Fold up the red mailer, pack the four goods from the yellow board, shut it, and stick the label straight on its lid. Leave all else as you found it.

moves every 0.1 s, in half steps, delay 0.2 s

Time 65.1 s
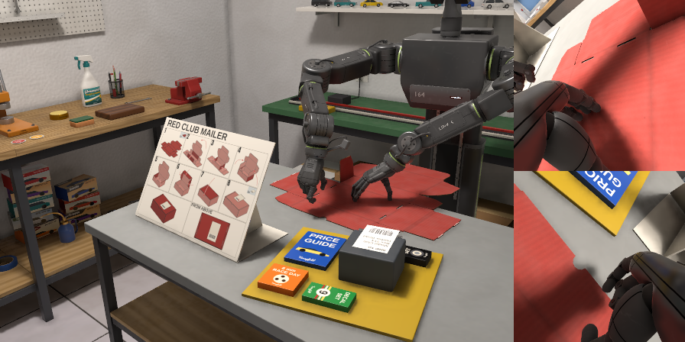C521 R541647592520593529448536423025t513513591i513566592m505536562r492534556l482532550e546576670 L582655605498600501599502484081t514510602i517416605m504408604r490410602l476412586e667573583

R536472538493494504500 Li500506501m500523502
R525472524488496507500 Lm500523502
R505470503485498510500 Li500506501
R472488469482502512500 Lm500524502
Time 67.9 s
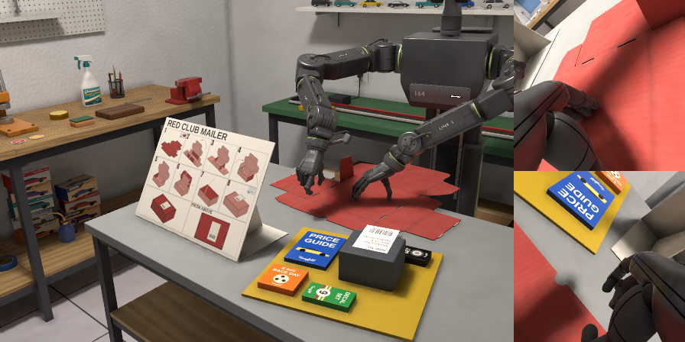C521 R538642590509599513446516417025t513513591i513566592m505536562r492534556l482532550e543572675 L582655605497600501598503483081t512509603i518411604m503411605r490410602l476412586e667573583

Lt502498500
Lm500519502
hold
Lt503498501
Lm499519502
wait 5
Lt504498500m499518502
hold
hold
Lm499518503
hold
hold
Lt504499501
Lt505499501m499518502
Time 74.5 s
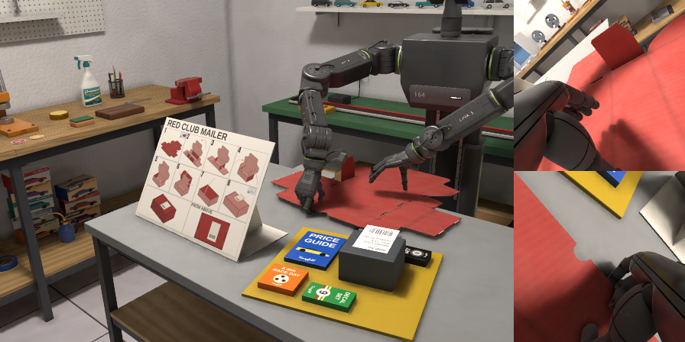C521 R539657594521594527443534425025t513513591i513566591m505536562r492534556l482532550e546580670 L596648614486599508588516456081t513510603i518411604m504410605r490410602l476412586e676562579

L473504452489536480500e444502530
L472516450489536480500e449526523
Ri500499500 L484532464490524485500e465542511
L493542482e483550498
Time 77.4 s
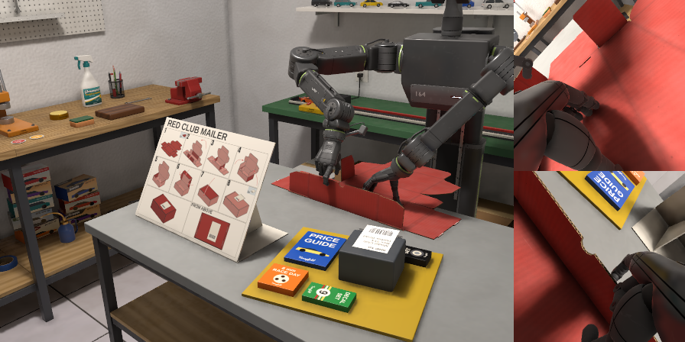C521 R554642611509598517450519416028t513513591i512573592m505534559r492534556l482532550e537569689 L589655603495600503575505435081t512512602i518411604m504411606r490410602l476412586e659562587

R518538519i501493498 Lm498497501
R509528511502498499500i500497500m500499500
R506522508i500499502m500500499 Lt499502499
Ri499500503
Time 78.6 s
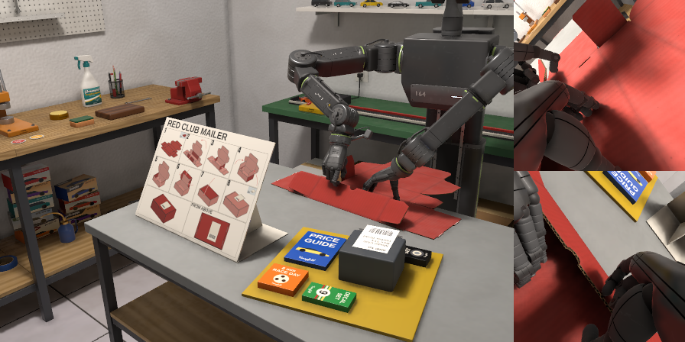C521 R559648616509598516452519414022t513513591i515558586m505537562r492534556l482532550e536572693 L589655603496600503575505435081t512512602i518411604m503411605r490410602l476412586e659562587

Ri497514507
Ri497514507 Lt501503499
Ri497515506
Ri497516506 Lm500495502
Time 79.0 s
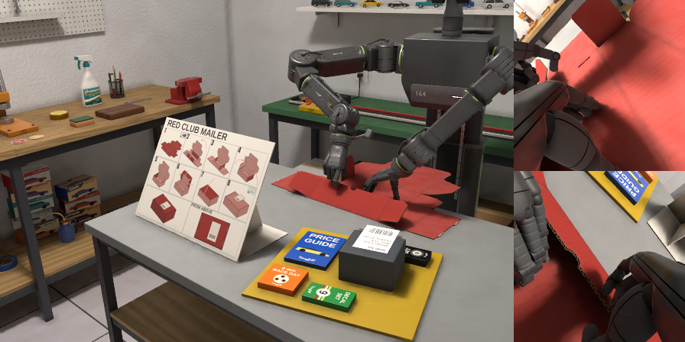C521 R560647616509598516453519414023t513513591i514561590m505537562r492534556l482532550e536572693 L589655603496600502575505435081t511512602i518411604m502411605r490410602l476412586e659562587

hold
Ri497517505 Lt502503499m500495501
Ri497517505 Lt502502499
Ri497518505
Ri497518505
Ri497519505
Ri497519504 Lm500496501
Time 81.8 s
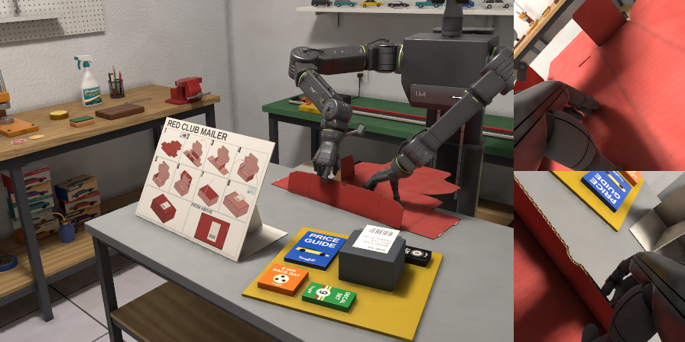C521 R550641607509598515448517416022t513513591i514559590m505536563r492534556l482532550e537569689 L589656603496600503575505435081t513513601i518411604m504410605r490410602l476412586e659562587

R490468490i499506502
Lm498497502
Ri499503501 Lt499500499
hold
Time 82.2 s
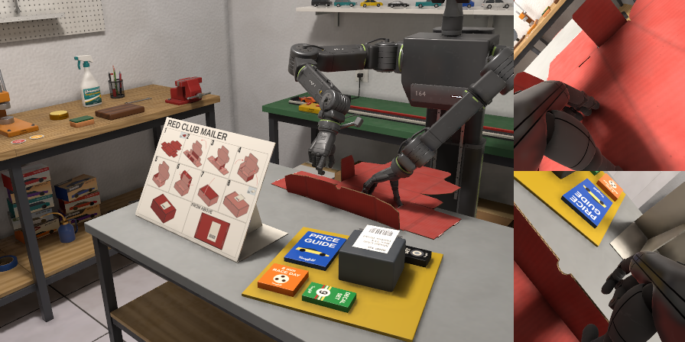C521 R547633603505599509447510416024t513513591i514563591m505536563r492534556l482532550e537566689 L589655603496600503575505435081t513513601i518411604m503410605r490410602l476412586e659562587

Ri500501500
hold
hold
R494504499 Lt498501500
R492506499 Lm498498502
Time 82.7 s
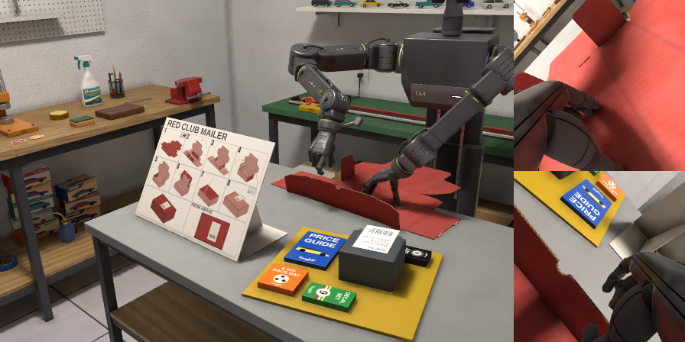C521 R547633603505599509447510416025t513513591i513566592m505536563r492534556l482532550e537566689 L589656603495600503575505434081t513513601i518411604m504410605r490410602l476412586e659562587

hold
hold
hold
R497528497505500496500
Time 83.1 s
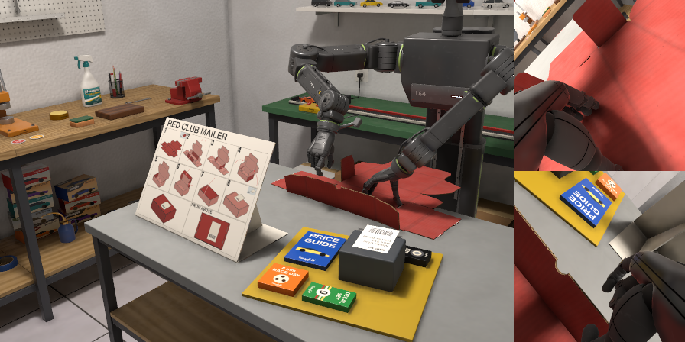C521 R546634603505599509447510416025t513513591i513566592m505536563r492534556l482532550e537566689 L589656603495600503575505435081t513513601i518411604m503410605r490410602l476412586e659562587

R497552497509502495500
R506560508512500493500
R521548522512498493500
R535528539509494492500
R544516547506494495500e491498520
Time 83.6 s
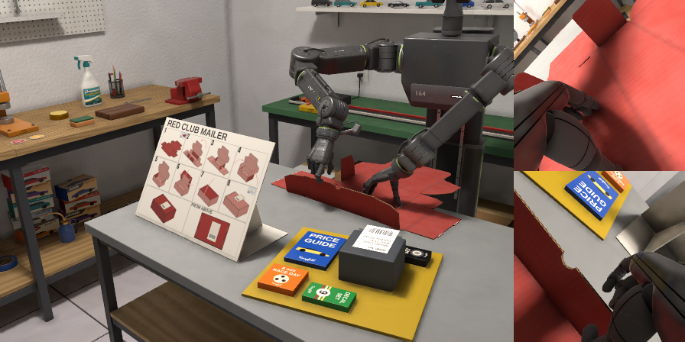C521 R547640603508599513446515417025t513513591i513566592m505536563r492534556l482532550e538569687 L589656603495600503575505435081t512513601i518411604m504410605r490410602l476412586e659562587

R547520552505492496500e493502524
R545530551503492497500m500501501e493506524
R537536542502492499500m500501501 Lm498498503
R528538534502494499500i500498500
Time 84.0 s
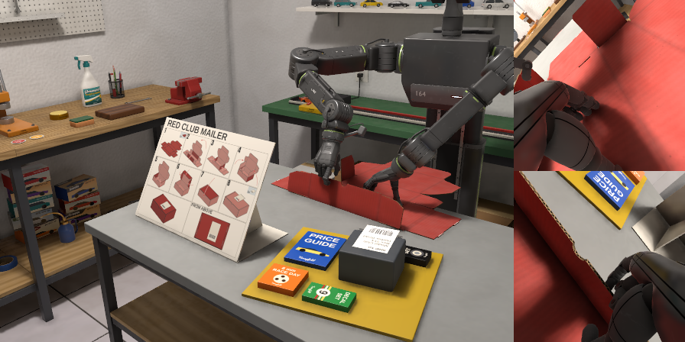C521 R552642609510598517449519416025t513513591i513567591m505536562r492534556l482532550e537570690 L589656603495600503575505435081t512513601i518411604m503410605r490410602l476412586e659562587

R516536520
R506534511i500496500
R502528506
Ri500495502 Lm497498501
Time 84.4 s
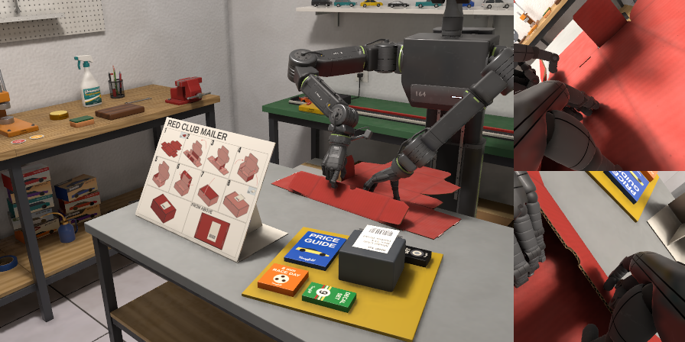C521 R559648616509598517453520414027t513513591i513569591m505537563r492534556l482532550e536572692 L589655603495600503575506434081t512513601i518411604m504410606r490410602l476412586e660562587

hold
Ri500495504
Lm497499501
hold
R504518507i500495505
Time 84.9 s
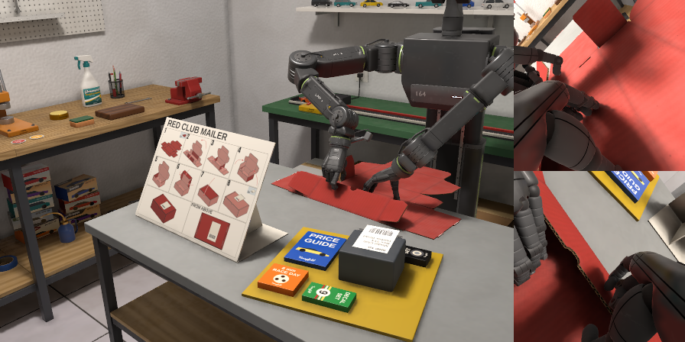C521 R559649616509598516453519414026t513513591i513567589m505537563r492534556l482532550e536573692 L589655603495600503575506434081t512513601i518411604m503410605r490410602l476412586e660562587

Lt499500500
Ri500495505 Lm498499502
Ri500495505
hold
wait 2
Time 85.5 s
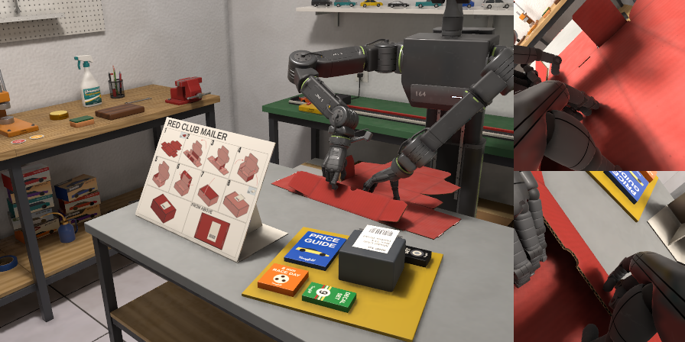C521 R559649615509598516453518414026t513513591i513566591m505537563r492534556l482532550e536573692 L589656603495600503575505434081t512513601i518411604m503410605r490410602l476412586e659562587

hold
hold
hold
Ri500495505 Lt500501500
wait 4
Ri500496503
hold
R504520507
R498504501506500498500
R489486493506502498500
R474472478506504498500
R460462463502506499500
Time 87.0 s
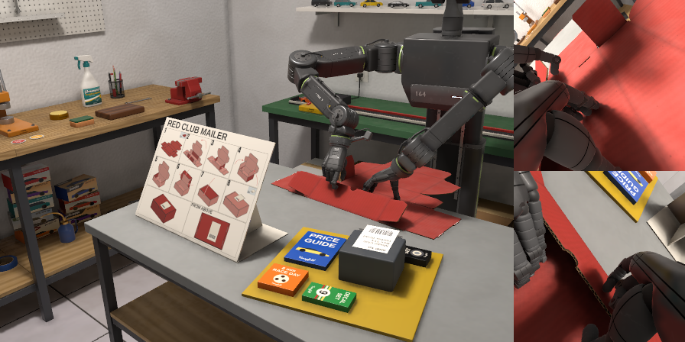C521 R559649615509598516453518414026t513513591i513566592m505537563r492534556l482532550e536573692 L589656603495600503575505434081t512514601i518411604m503410605r490410602l476412586e659562587

R449462451496508501500i500498500e505482478 Lm498500503
R450464448491508505500i500500499e506482479
R457454457488506507500i500500498e502478493
R470440470486504509500i500502498e500478503
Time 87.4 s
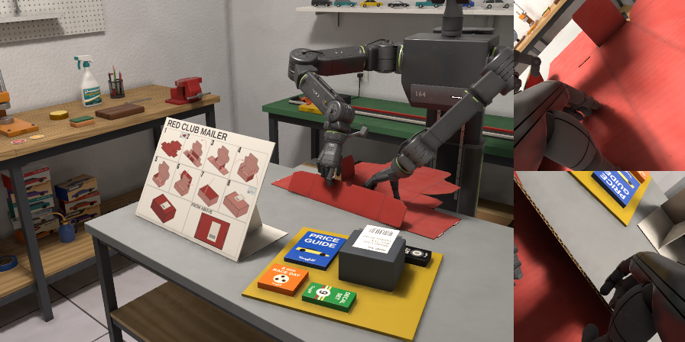C521 R554643610510598517450519416024t513513591i513563595m505537563r492534556l482532550e537570690 L589656603495600503575505434081t512514601i518411604m503410605r490410602l476412586e659562587

R482448484488502507500i500503498e498482510 Lm498499502
Re500488503
hold
hold
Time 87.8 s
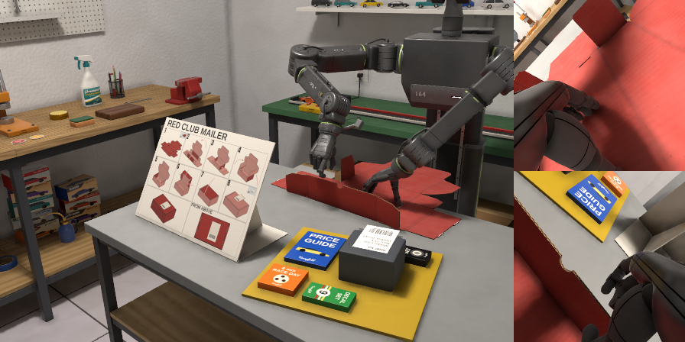C521 R548634604506599510447511416025t513513591i513564592m505537563r492534556l482532550e537567690 L589655603495600503575506434081t513514601i518411604m503410605r490410602l476412586e660562587

hold
hold
Rt501499503i500503504m500500503 Lt499500500
Rt501493510i501510511m499504519
Rt501484513i502518512m499519535
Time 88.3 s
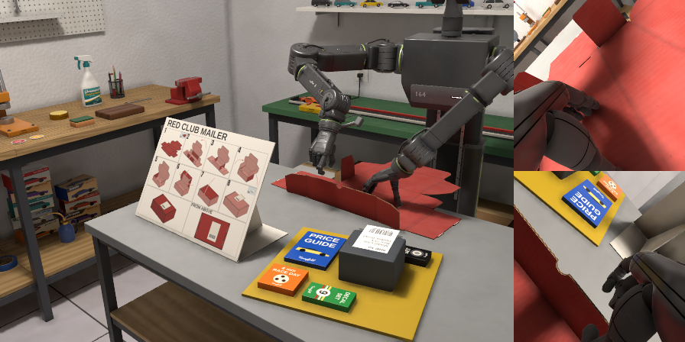C521 R548633604505600508447510416026t513513591i513566592m505537563r492534556l482532550e537566690 L589655603495600503575506434081t512514601i518411604m503410605r490410602l476412586e660562587

Rt500480509i504519507m500546537
Rt501485503i505509502m501545522
Rt499492500i505504500m501534507
Rt499496499i503502500m501515500
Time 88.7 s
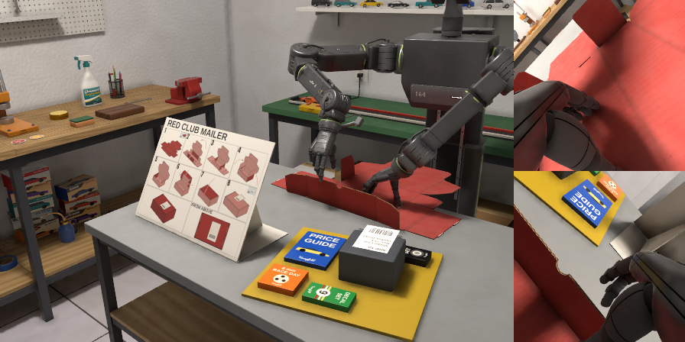C521 R548633604505600508447510416068t514495604i516587604m504566604r492534556l482532550e537566690 L589655603495600503575506434081t512514601i518411604m503410605r490410602l476412586e660562587

hold
hold
R502496524497478497500t499507501i500494501m500497500
R508490551495458497500t500513501i500488501m500491500 L500524503m498499501
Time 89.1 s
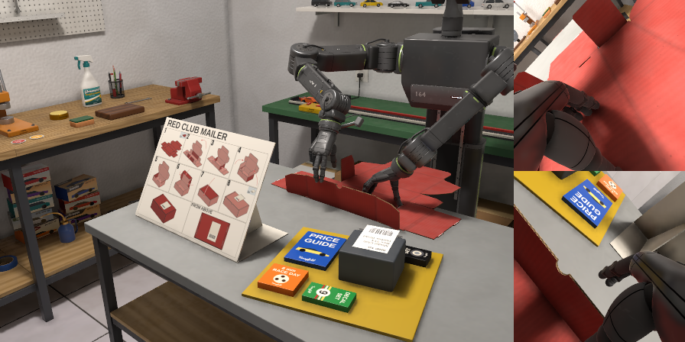C521 R548633604505600508447510416080t513490603i520590604m505589606r492534556l482532550e537566690 L589655603495600503575506434081t512514601i518411604m503410605r490410602l476412586e660562587

R512484571492440496500t500516501i500487501m500488500 L498504501
R511482576491434495500t500513500i500488500m500489500 L492484496e491484508
R514482577491434495500t500513500i500488500m500488500 L474474475496502493500e488498507
R519482577489434493500t500513500i500489500m500488500 L456472456496504495500t500499501m499500500e482524507
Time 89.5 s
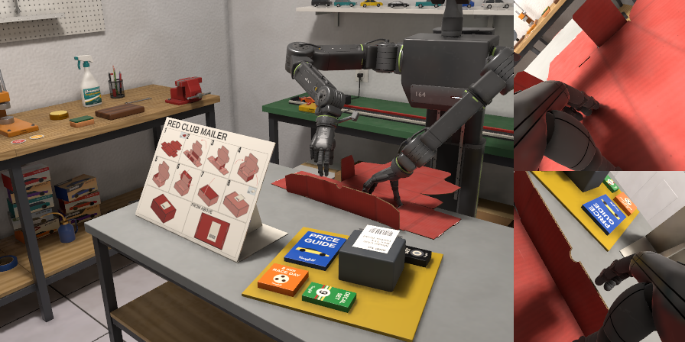C521 R549631612504600507468508406062t513503604i520577605m505579605r492534556l482532550e535566699 L589655603496600503575504434081t512514601i518411604m504410605r490410602l476412586e659562587

R528482581491434495500t500507500i500489500m500488500 L450484445497506497500t501497502m501501499e478548511
R533486581492434494500t500504500i500495500m500495500 L454502447497506500500e473566512
R540492581494434492500t500502500i500496500m500494500 L470520463e479572509
R548500580497434490500t500504499i500498499m500498499r500500499 L485532481m501500500e492562506
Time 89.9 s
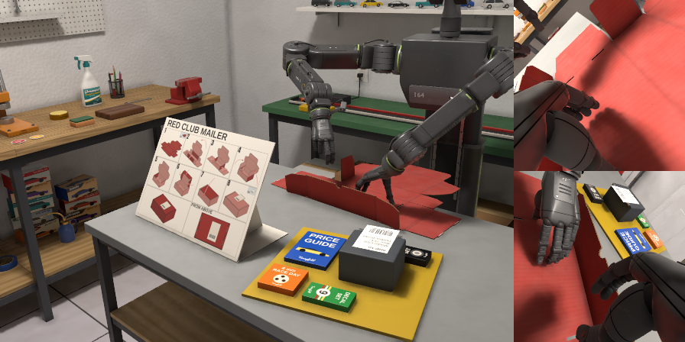C521 R552629625505600503506503400035t513516604i520563606m505565606r492534556l482532550e534566716 L582652596500600501573501432081t512512602i518411604m502410606r490410602l476412586e657564588

R556504581500434490500t501514497i499492498m500493498r500500498l501501498 L498536494e497552503
R563510583500436490500t500501500i500498500m500498500r500500499l501500500 L503534500e498540504
R563516577501440492500t500508499i500496500m500495499r500500499l500500499 L506532501e495536504
R556522568501448492500t499493502i501504501m500502501r500500501l500500501
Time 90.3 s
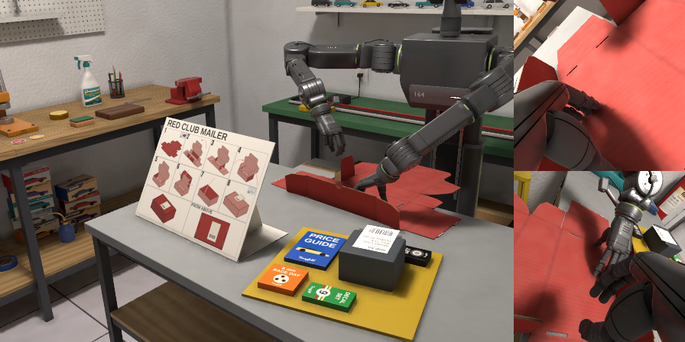C521 R560628638509600503542499409022t513524603i519557604m505560604r492534555l482533549e536568727 L578655592498600501573502432081t513511603i518411604m504409604r490410602l476412586e656573589

R542534551502460493500 Lm500502502
R531540534502470493500 L503528500t501498501
R517532517 Lm499502503
R508518506
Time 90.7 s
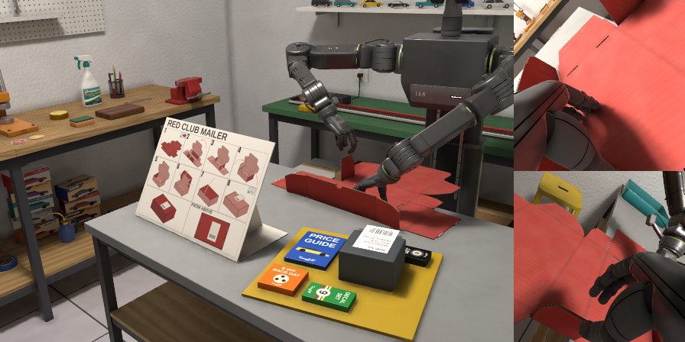C521 R569632649511599506566497425028t512519605i520560605m505560605r492534555l482533550e537570732 L578656592497600501573503432081t512512602i518411604m504409604r490410602l476412586e656576589

Lt501497501
Lt501496501m498502503
hold
Lm498502504
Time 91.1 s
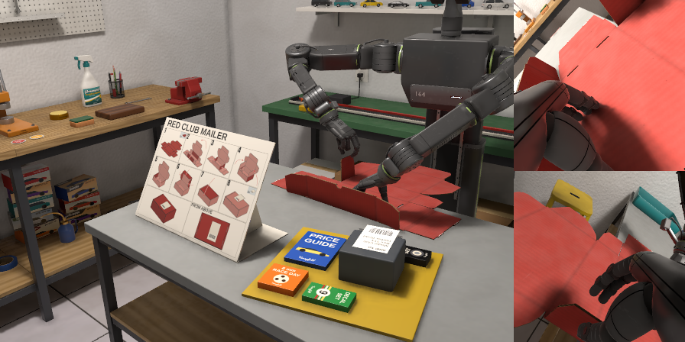C521 R571635651512599507570496428030t512518605i520560605m505561605r492534555l482533550e537571732 L578655592497600501573503432081t513513602i518411604m504410604r490410602l476412586e656576589

Lt501495502
Lt501494502m498503504
R499500496 Lm498503503
hold
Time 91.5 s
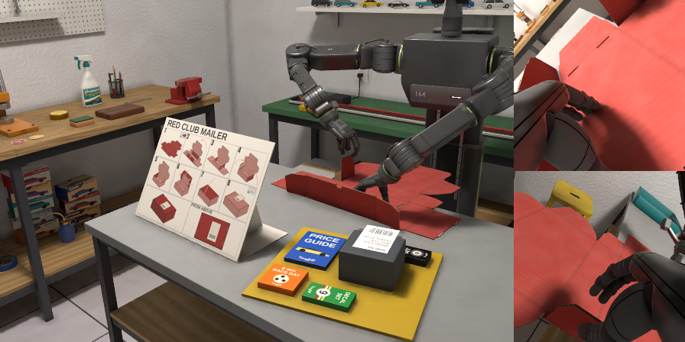C521 R571635651512599507570496428030t512518605i520560605m505561605r492534555l482533550e537571732 L578655592496600502573504432081t513512603i518411604m504409605r490410602l476412586e656576589

hold
Lt500494502m497504502
hold
hold
hold
